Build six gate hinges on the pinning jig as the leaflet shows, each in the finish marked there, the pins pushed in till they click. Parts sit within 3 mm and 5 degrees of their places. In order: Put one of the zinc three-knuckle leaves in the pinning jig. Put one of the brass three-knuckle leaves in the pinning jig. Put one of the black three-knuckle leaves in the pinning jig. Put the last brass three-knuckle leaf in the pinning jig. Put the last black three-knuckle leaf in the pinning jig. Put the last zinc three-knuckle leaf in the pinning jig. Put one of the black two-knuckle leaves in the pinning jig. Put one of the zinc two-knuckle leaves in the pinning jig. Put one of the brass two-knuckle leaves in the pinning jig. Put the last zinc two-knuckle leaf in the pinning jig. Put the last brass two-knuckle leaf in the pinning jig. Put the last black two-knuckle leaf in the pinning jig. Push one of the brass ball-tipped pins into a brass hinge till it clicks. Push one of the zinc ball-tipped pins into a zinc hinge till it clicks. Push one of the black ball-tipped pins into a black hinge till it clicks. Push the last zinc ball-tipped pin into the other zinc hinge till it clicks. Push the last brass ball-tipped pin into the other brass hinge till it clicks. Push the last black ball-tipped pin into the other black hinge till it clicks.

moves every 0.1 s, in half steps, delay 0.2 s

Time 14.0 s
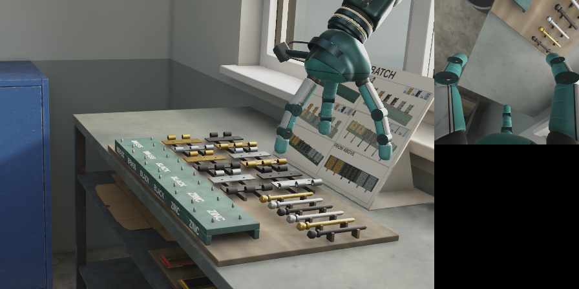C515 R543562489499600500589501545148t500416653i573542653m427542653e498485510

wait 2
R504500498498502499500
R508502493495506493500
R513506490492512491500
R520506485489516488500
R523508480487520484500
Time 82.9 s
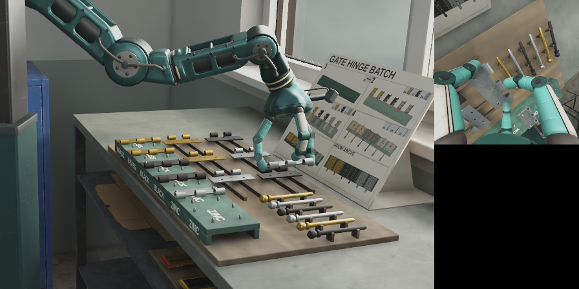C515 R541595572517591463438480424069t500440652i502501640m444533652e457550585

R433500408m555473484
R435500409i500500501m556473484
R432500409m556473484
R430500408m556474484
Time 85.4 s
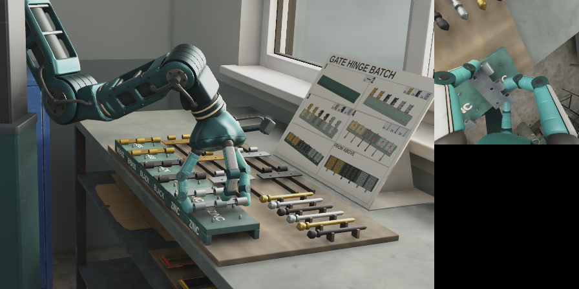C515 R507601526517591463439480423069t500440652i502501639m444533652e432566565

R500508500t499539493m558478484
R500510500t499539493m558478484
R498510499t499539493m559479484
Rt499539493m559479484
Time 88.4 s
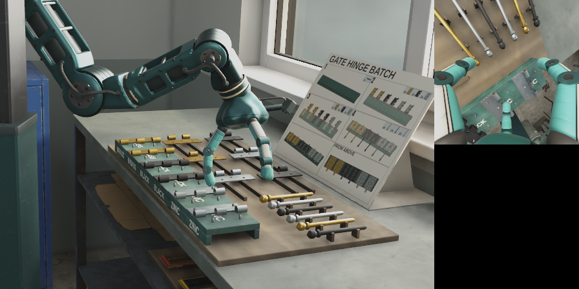C515 R520596556515592465440480423122t500431652i559534652m438536652e441564576

R548504606503502500500
R548504606503500500500
R550504607504500501500
R547504604
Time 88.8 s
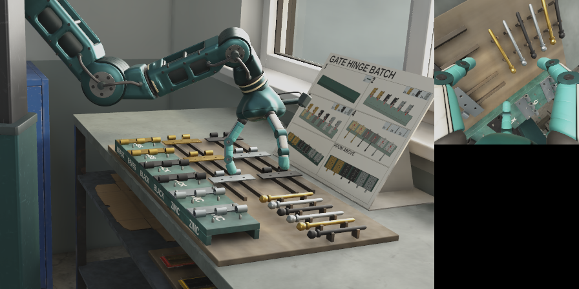C515 R530597578514593466439481423121t500431652i559534652m440535652e448559586

R545502598503500500500
R537502579503500500500
R526500554
R513500528
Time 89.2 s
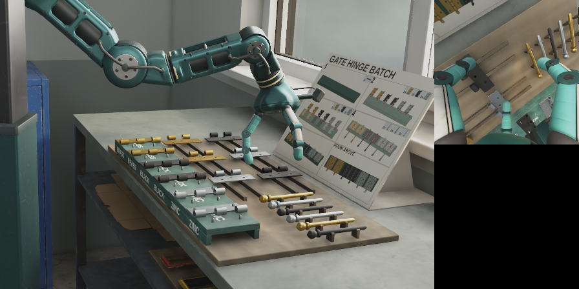C515 R539598596513594467439482423121t500431652i559534652m440535652e454553593

hold
hold
hold
hold
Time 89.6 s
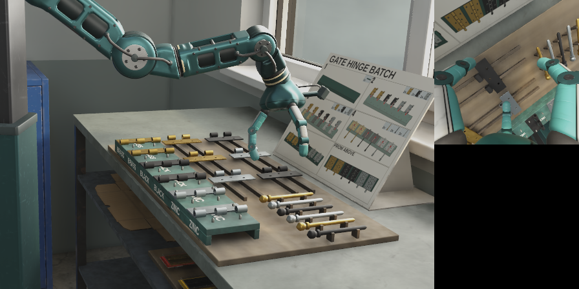C515 R541598601513594468439482423121t500431652i559534652m440535652e458549597

hold
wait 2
R500512500
R502528501
R499542502
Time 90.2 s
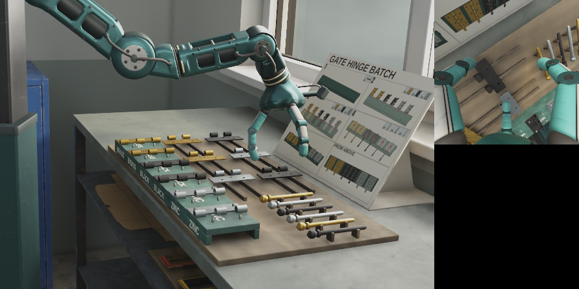C515 R541599601514594468439483423121t500431652i559534652m440535652e458549597

R500546503
R502538501
R506524502
R504516501
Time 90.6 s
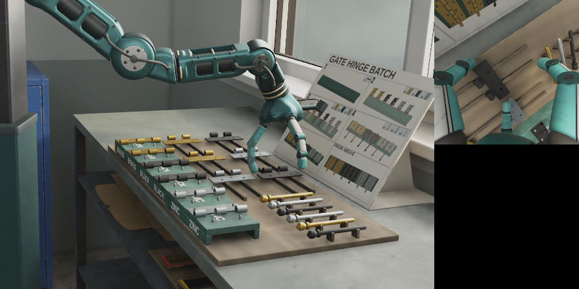C515 R541608601513594468439482423121t500431652i559534652m440535652e458549597

R502514501
hold
R500506500
Rm501500501
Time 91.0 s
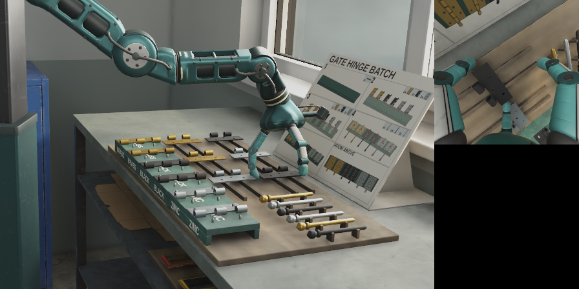C515 R542610602513594468439482423121t500431652i559534652m440535652e459547597

R500506500501502498500
hold
hold
Rm501499501
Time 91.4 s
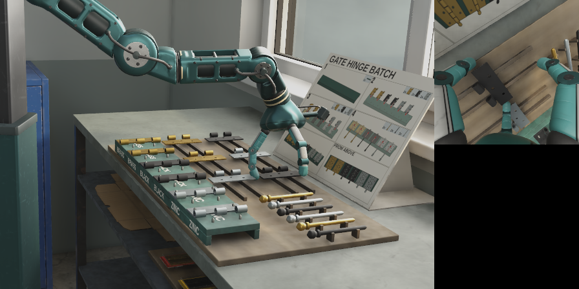C515 R542610601513594468439482423121t500431652i559534652m440535652e459547597

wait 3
R497506500
hold
hold
R500506500
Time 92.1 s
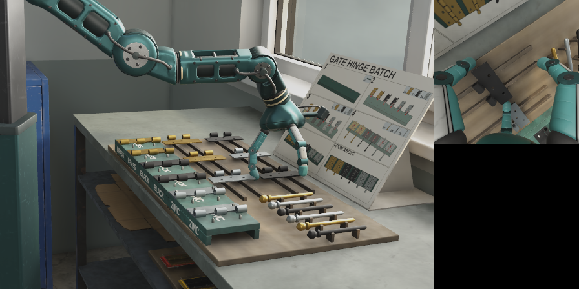C515 R542610601513594469439482423120t500431652i559534652m441534653e458548597

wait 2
Rt500506500i495497500m499500500
Rt500511500i490494500
Rt500511500i490494500
Rt500497500i490494500
Rt500494500i490494500
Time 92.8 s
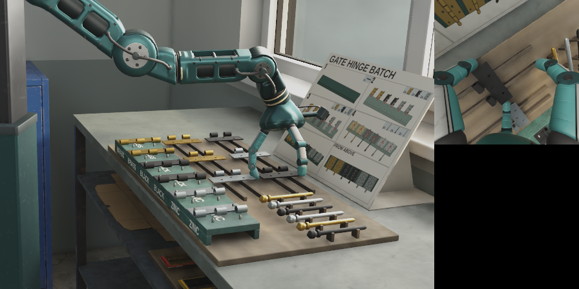C515 R542610601513594469439482423114t500436652i555532652m441534653e459547597

Ri490494500
Ri490494500
Rt500509501i494496499m508495501
Rt500524500i480488494m527485500
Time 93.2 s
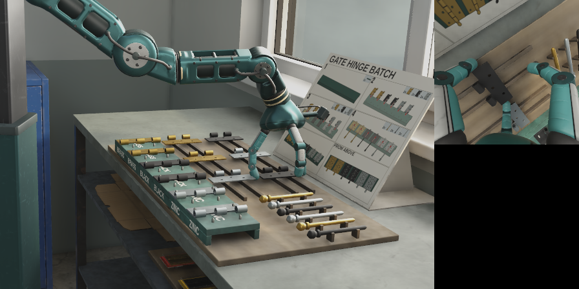C515 R542610601513594469439483423105t500433652i541523652m440534653e459548597

Rt500536495i467481485m544475493
Rt500536494i468481484m550471490
Rt500539492i478487488m554469485
Rt500539492i492495498m553470486
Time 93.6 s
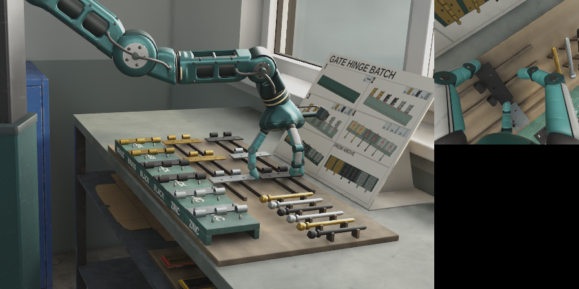C515 R541610601512594469439482423078t500441653i514508643m442534652e459548597

Ri500500503m553470486
Rm553470486
hold
Ri500500499m554471486
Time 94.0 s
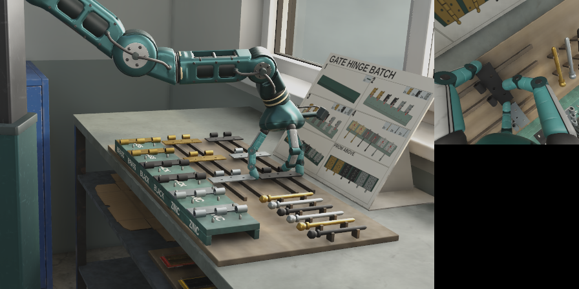C515 R542610601512594469439482423068t500442652i501501639m441534652e459547597

R502498501m554471486
R500488500m554471486
R500468500i500500501m554471486
R500444500m554471486
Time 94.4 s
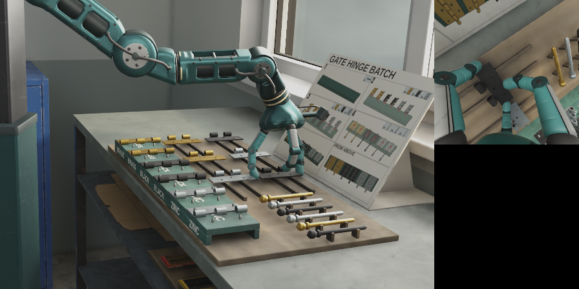C515 R542610602513594469439482423069t500442652i502501638m442534652e458548597

R494436495m554472486
R484444487m554472486
R468464476i499500499m554472486
R455480466m554472486
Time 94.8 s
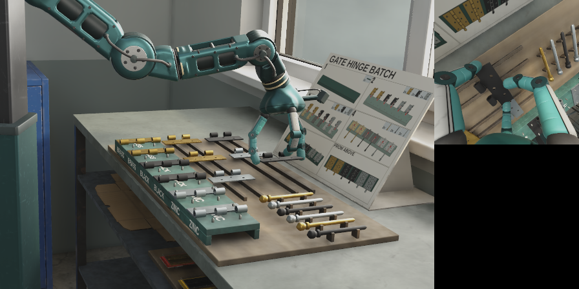C515 R541599601514594469439483423069t500442652i502501640m442534652e457549597

R440494454m555472486
R426500443m555473486
R415502437m555473486
R409500434m555473486
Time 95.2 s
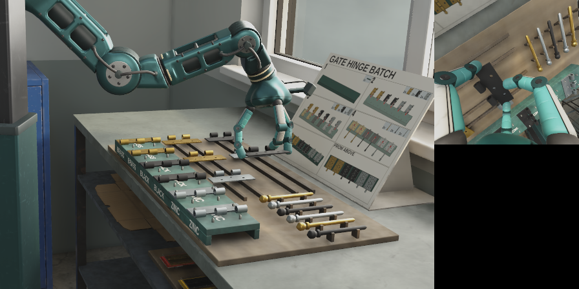C515 R531596594514594469439483423068t500442652i502501639m442534652e451557593

R410500433m555473486
R410502433m555473486
R412502434m555474486
R413500435m555474486
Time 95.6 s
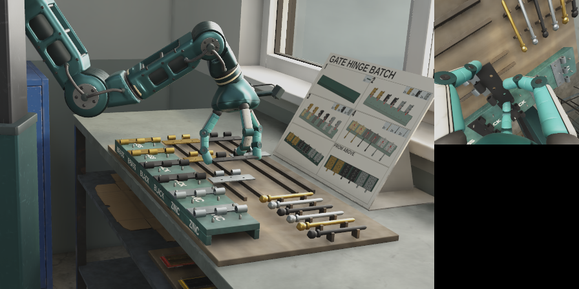C515 R513596580514594469438484423068t500442652i502501639m442534652e437567587

R420500440m555474486
R434500452m556474486
R454504465m556474486
R474506479m556475486
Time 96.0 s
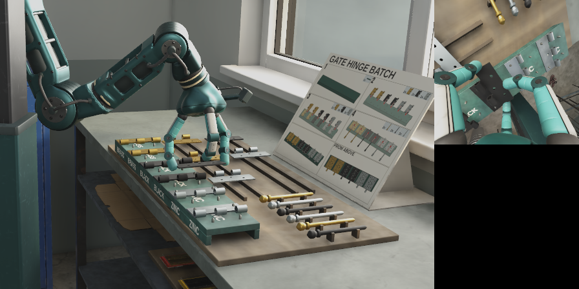C515 R496596568514594469439484423068t500442652i502501639m442534652e424574583

R488508490m556475486
Rm556475486
Rm556475486
Rm556475486
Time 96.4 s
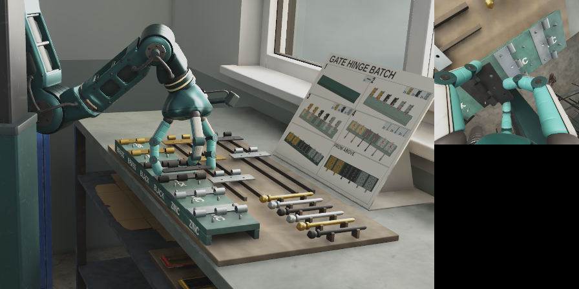C515 R491597564514594469438483423068t500442652i502501639m442534652e418576581

Rm556476486
Rm557476486
Rm557476486
Rm557476486
Rm557476486
Rm557477486
Rm557477486
R500506500500498500500m557477486
R503516503500494500500m557477486
R503522503500492500500m557477486
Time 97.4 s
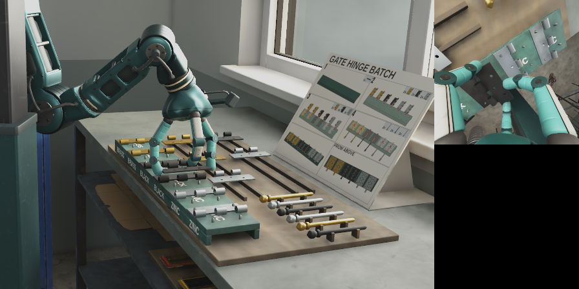C515 R491597564513594468438483423068t500442652i502501639m442534652e418576581

R502518501t499538492m558478486
R500514500t499538492m558478486
R500510500t499538492m558478485
R499510502t499538492m558478485
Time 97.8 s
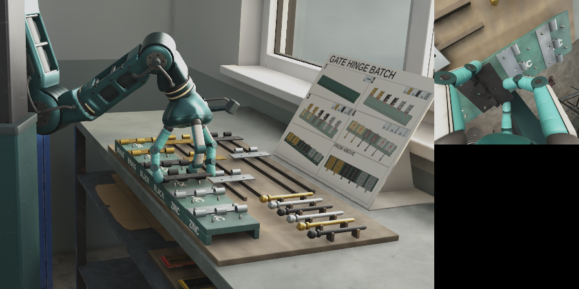C515 R491601564515594469441483421068t500442652i502501639m442534652e417576582

R500508500t499538492m558478485
R500508500t499538492m558478485
R500508500t499538492m558478485
R499508502t499538492m558479485
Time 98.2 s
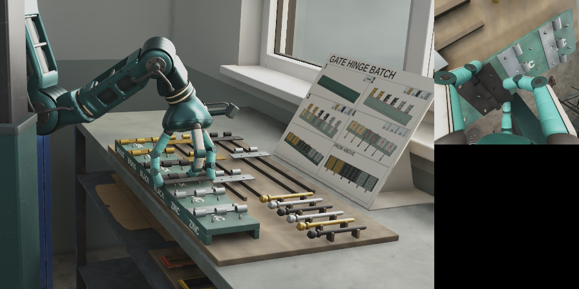C515 R491603564515594469441483421068t500442652i502501639m442534652e416577582

Rt499538492m558479485
Rt499538492m558479485
Rt499538492m558479485
Rt499538492m558479485
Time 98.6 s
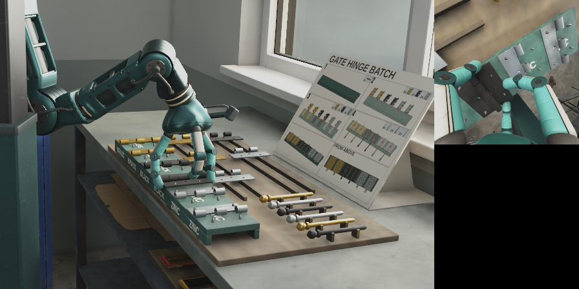C515 R491604564515594469441483421068t500441652i502501639m442534652e415577582

Rm558479485
Rm558480485
Rt499538493m558480486
Rt499537493m558480486
Rt499519498m530487498
R500498500t500500499m500500501
Rt500499500i501501500m499500500
Rt500499500i502501500m499501500
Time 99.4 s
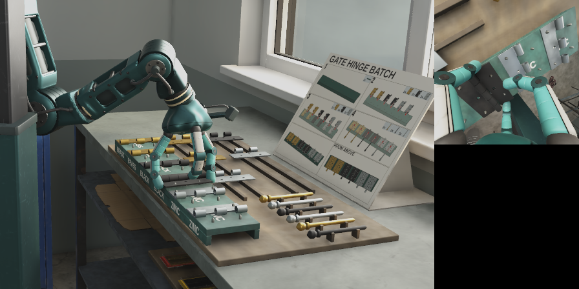C515 R491604564515594469441483421069t500440652i502501639m442534652e415577582

Rt500499501i503501501m499500500
Rt500499500i504502502m499501500
R500494500t500493500i518511508m494504500
R500484500t500486500i532519511m490506500
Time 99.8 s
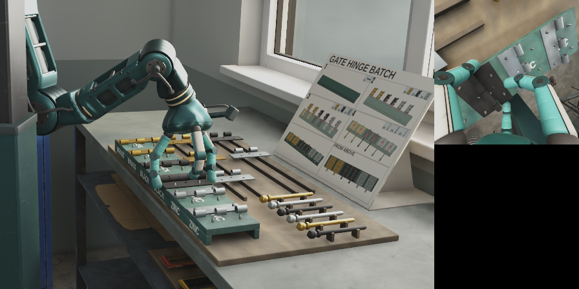C515 R491604564515594469441483421075t500437652i504502639m439535652e415577582

R502472501t500489500i538522510m491505500
R503464503t500497500i533519506m496502500
R510466510t500503500i526515502m501499500
R520480523t500504500i516509500m503498500
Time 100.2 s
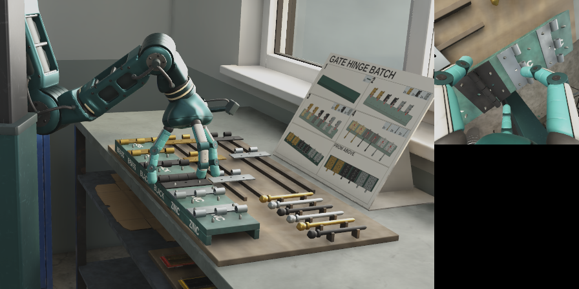C515 R491600564515594469441483421117t500425652i538522652m429541652e417576582

R533492539t500504500m504498500
R545500552500502500500m503498500
R555506565500504500500i502501500m503498500
R563508571m503498500
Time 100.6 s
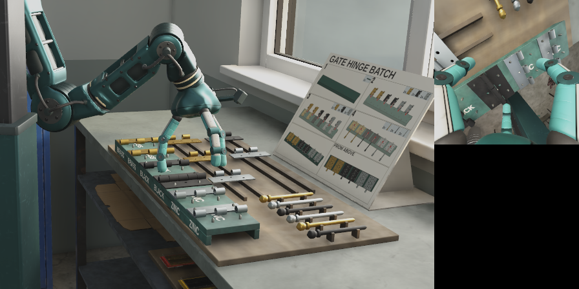C515 R496596570515594469441483421126t500430652i558533652m432539652e422575583

R562506573500502500500m504498500
R557504566m504498500
R545504552501502498500m504498500
R529504534
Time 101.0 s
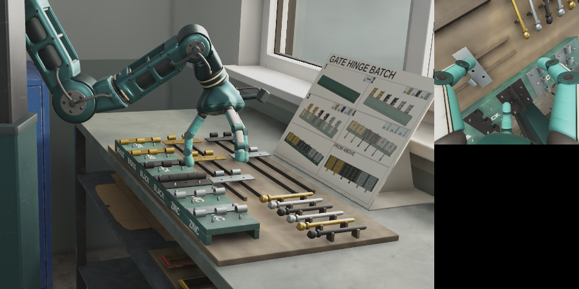C515 R510598586513594468440482422123t500431652i559534653m437536652e433570589

R515502520m502499500
hold
hold
hold
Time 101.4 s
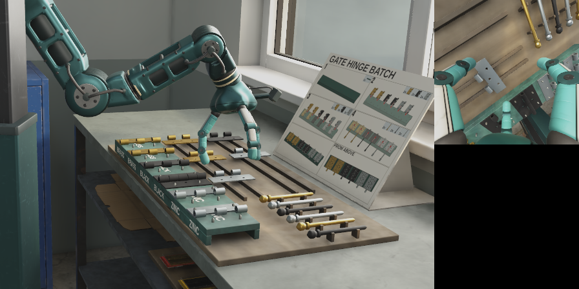C515 R514598591513594468439483423121t500431652i559534653m440535652e436568591

hold
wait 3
R500508500
R500516500
R498530499
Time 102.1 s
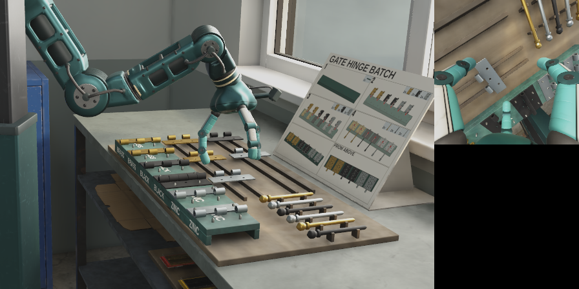C515 R514598591514594469439483423121t500431652i559534653m440535652e435568591

R498538499
R498540499
R500536500
R500528500
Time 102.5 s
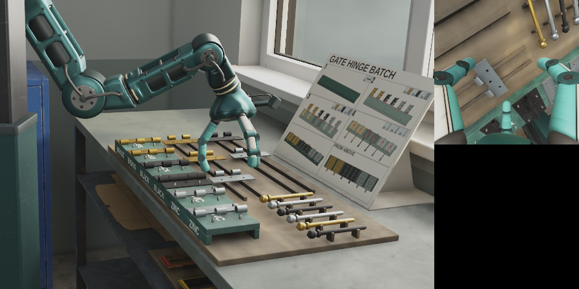C515 R514604591513594469439483423121t500431652i559534653m440535652e434569591

R500520500
R500510500
hold
hold
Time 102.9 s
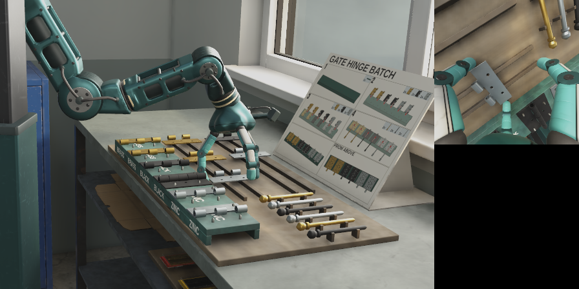C515 R514610590513594469439483423121t500431652i559534653m440535652e432570591

hold
Rm500500501
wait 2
Rt500505500i495497500m506497500
Rt500511500i491495500m510494500
Rt500511500i490494500m511494500
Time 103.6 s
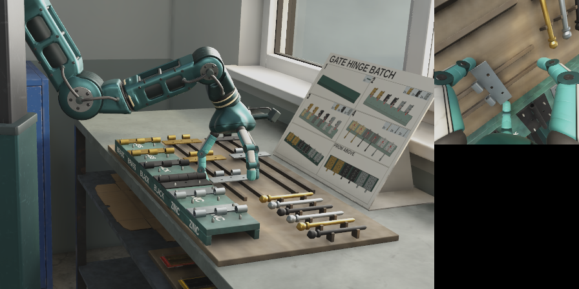C515 R514610591513594469439483423120t500431652i559534653m440534652e433570591

Rt500497500i490494500m501500500
Ri490494500
Ri490494500
Ri490494500
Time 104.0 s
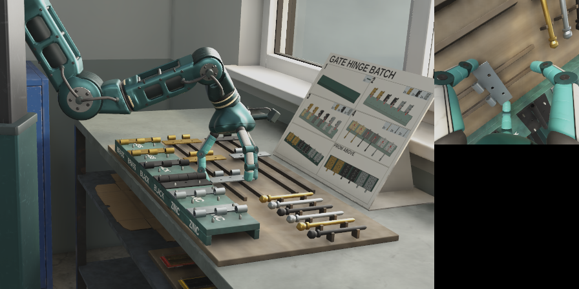C515 R514610591513594469439483423107t500434652i546526653m442533652e432570591

Rt500509500i494496499m510494501
Rt500524499i480488494m528484499
Rt500536496i467481486m544474492
Rt500538494i467481483m551471487
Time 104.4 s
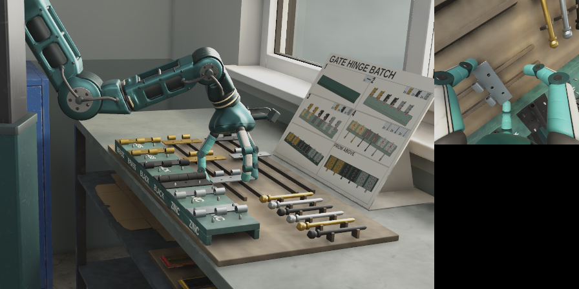C515 R514610591513594469439483423094t500437652i533519651m443533652e432570591

Rt500541492i477487487m555469483
Rt500541492i492495497m554469484
Ri501500504m554470484
Rm554470484
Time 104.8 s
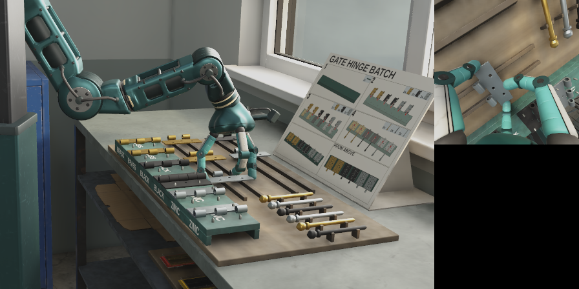C515 R514610591513594469439482423068t500440652i501500636m443533652e432570591

R503496500
R503486500i499500499m554470484
R501466498m554470484
R500446500m554471484
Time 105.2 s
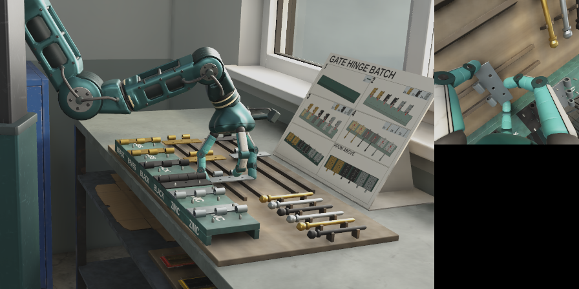C515 R514609591513594469439483423069t500440652i503502640m443533652e432570591

R498438493m555471484
R497444482m555471484
R498462465m555471484
R499480448m555471484
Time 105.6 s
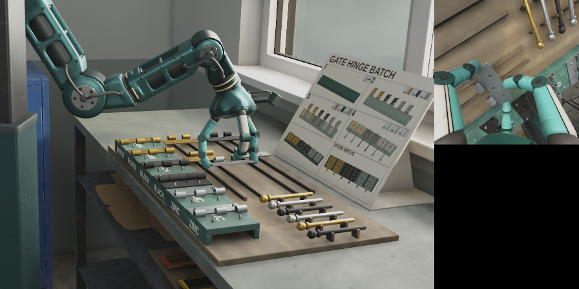C515 R514600590514594469439483423069t500440652i502501639m443533652e434569591

R496494428m555472484
R494498408m555472484
R493498397m555472484
R493498391m555472484
